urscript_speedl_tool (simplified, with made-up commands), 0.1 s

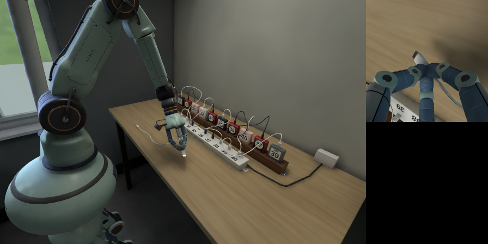R 8 461 621, 31 86 -41, -21 48 85, 0, tips 0 -8 147, 7 3 147, -6 3 147. Base. Camera 556, 2 48 88, 100 -3 0

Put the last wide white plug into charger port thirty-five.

speedl(in_tool([0.003, 0.027, -0.062, -0.42, 0.09, 0.57]), a=5)
rq_move(255)
set_thumb([0.000, 0.000, 0.000])
set_index([0.000, 0.000, 0.000])
set_middle([0.000, 0.000, 0.000])
set_base([0.000, 0.000, 0.00])
